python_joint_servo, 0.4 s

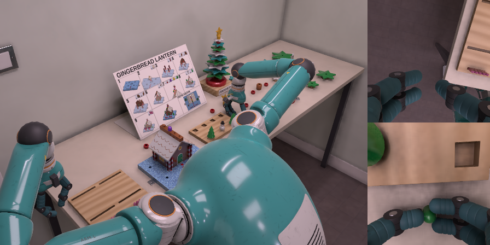R joints 107 127 -100 103 105 -67 5, 342 -595 2, 1 0 -100, 99 -17 1, 6, tips 0 -13 129, 12 9 131, -12 10 131. L joints 133 108 -71 125 -61 104 -39, 372 329 204, 1 -1 -100, 0 -100 1, 15, tips 0 16 145, 12 -16 147, -12 -16 147. Torso joints 330. Base. Camera -289 641 937, 49 -65 -58, -80 -60 0
right.servo_j([1.870, 2.217, -1.753, 1.793, 1.840, -1.175, 0.082])
right.gripper.move(0.006)
right.move_thumb(0.000, -0.013, 0.129)
right.move_index(0.012, 0.009, 0.131)
right.move_middle(-0.012, 0.010, 0.131)
left.servo_j([2.315, 1.882, -1.245, 2.178, -1.063, 1.807, -0.686])
left.gripper.move(0.015)
left.move_thumb(0.000, 0.016, 0.145)
left.move_index(0.012, -0.016, 0.147)
left.move_middle(-0.012, -0.016, 0.147)
torso.move(0.330)
base.move(0.000, 0.000, 0.000)

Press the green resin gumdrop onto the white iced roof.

right.servo_j([1.871, 2.221, -1.739, 1.792, 1.843, -1.192, 0.082])
right.gripper.move(0.000)
right.move_thumb(0.000, -0.009, 0.127)
right.move_index(0.012, 0.006, 0.129)
right.move_middle(-0.012, 0.006, 0.129)
